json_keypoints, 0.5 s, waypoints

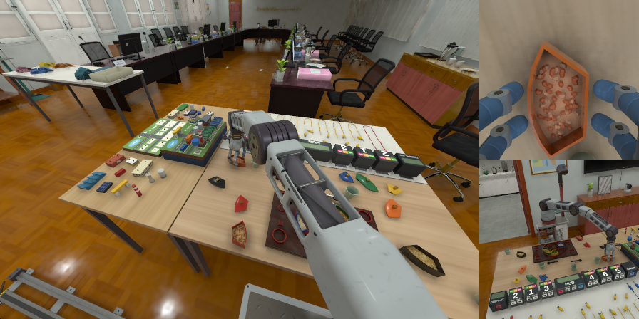R 917 404 35, -1 0 -100, 97 -23 0, 64, tips 18 -40 146, 18 40 146, -18 40 146, -18 -40 146. Base. Head 15 42. Camera 258 212 654, 71 19 -67, 26 -97 0
{"arm": {"points": [917.4, 404.3, 154.7, 875.8, 413.9, 34.9, 957.7, 394.3, 34.5], "thumb": [18.3, -40.5, 146.5], "index": [18.4, 39.8, 146.1], "middle": [-18.4, 39.7, 146.3], "ring": [-18.4, -39.9, 146.4]}, "base": [0.0, 0.0, 0.000], "head": [0.264, 0.740]}

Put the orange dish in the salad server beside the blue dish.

{"arm": {"points": [916.5, 404.0, 152.8, 881.5, 412.0, 32.9, 950.2, 395.6, 32.6], "thumb": [18.3, -30.1, 146.5], "index": [18.4, 34.8, 146.1], "middle": [-18.4, 34.8, 146.3], "ring": [-18.4, -34.7, 146.4]}, "base": [0.0, 0.2, 0.000], "head": [0.265, 0.739]}
